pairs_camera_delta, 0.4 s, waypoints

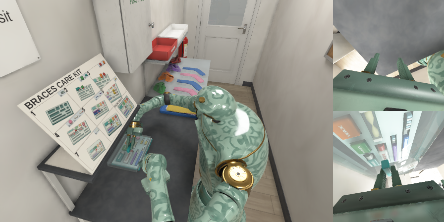R -217 212 1052, -15 99 -4, 97 14 -19, 16. L -42 362 788, 1 79 62, 85 -34 41, 50. Base. Camera 887, 0 -80 -60

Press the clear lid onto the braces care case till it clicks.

R: position x=+9 y=-11 z=+35 rotation rx=+0.0 ry=+0.4 rz=+0.1 grip=-6 | L: position x=+0 y=+0 z=+0 | base forward=+0 left=+0 turn_left=+0.0
